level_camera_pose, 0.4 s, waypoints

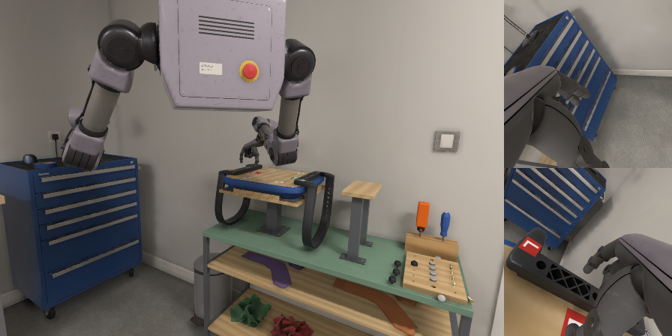R -10 214 1410, -6 99 13, -78 -13 62, 46, tips 15 6 122, 25 91 126, 5 43 74, -11 40 66, -27 37 60. L -668 197 1162, 0 100 0, 30 0 -95, 96, tips 15 12 123, 26 -105 124, 5 -106 125, -16 -106 122, -40 -102 103. Base. Camera 1263, 0 17 99, 100 -2 0
R497554603494599513422487562046t500500500i500500500m500500500r500500500l500500500 L333549541500600500530500405096t500500500i500500500m500500500r500500500l500500500 B500500500

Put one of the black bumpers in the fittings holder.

R514551576502595530454474585025t500514487i498483484l500500501 L333549540500600500530500405096
